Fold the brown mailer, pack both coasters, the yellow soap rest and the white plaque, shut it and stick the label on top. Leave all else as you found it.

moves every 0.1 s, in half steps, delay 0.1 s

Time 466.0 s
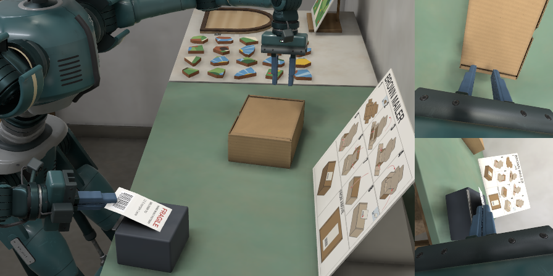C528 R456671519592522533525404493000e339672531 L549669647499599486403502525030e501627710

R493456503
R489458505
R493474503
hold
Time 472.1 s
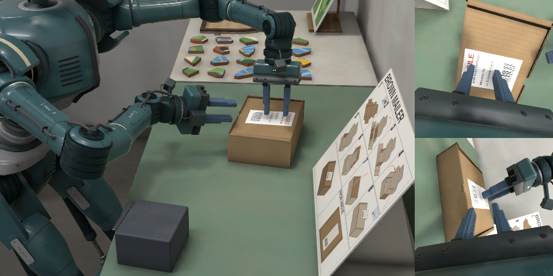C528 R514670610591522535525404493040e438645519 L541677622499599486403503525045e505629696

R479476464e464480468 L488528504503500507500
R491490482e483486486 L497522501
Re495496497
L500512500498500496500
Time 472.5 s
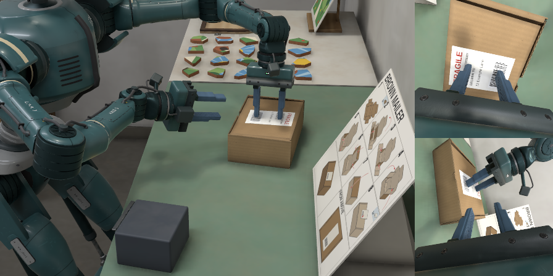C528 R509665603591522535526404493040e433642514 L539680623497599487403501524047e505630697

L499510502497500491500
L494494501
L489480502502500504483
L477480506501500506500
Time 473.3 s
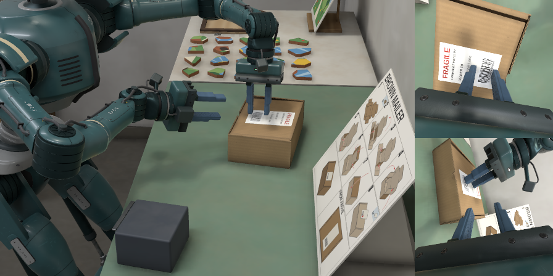C528 R509665603591522535526404493040e433642514 L532680625497599486403501524030e504631701

L498516499
L498516499499502494500e499500504
L498514499498502489500e496498517
L498500499498500492500e497496512
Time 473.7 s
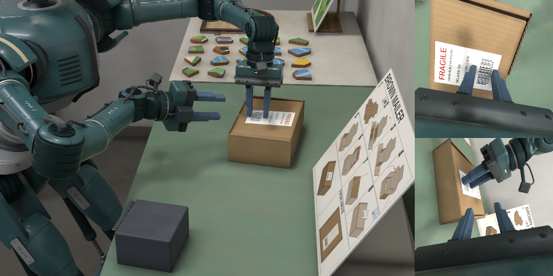C528 R509665603591522535526404493040e433642514 L532681625501599486403504525030e504630703

L499480502499500497520
L499448516
L501422537
L501434569
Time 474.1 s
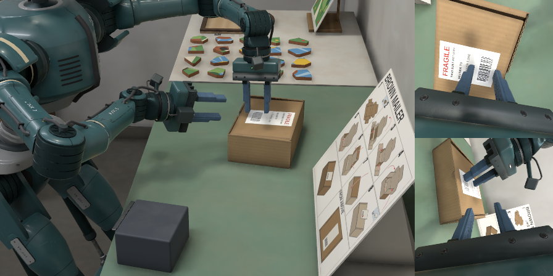C528 R510666603591522535526404493040e433642514 L532675626503599485403507525041e504628704

L501454595e470484576
L500464602e463486579
L499468597
L500478570
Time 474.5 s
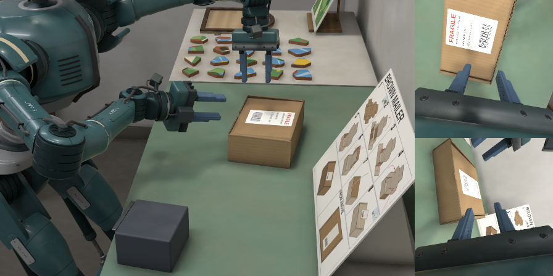C528 R509666603591522535526404493040e433642514 L532663647503599485403507524050e496624722

L501486544
L501494520
hold
L500500500
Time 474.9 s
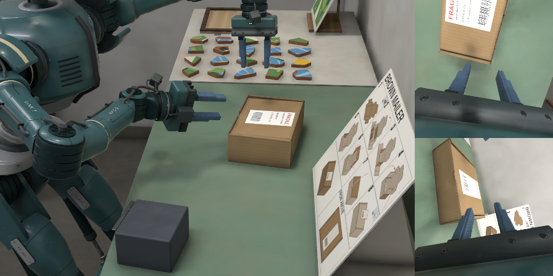C528 R509665603591522535526404493040e433642514 L532660656503599485403507525050e493624726

hold
hold
hold
hold
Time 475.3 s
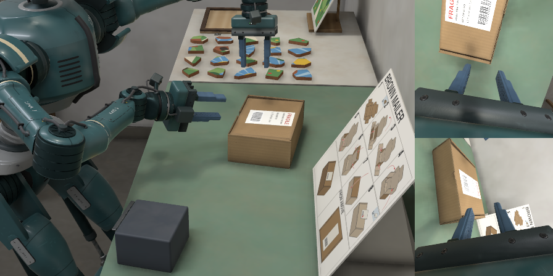C528 R509665603591522535526404493040e434642514 L532660656503599485403507525050e493624726

hold
hold
hold
hold
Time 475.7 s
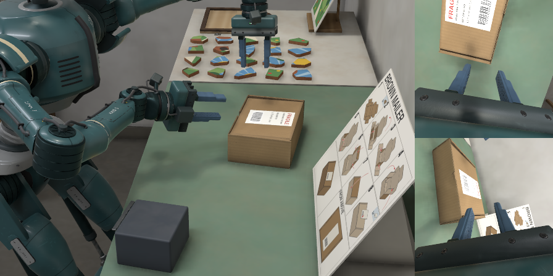C528 R509665603591522535526404493040e434642514 L532660656503599485403507525050e493624726

done
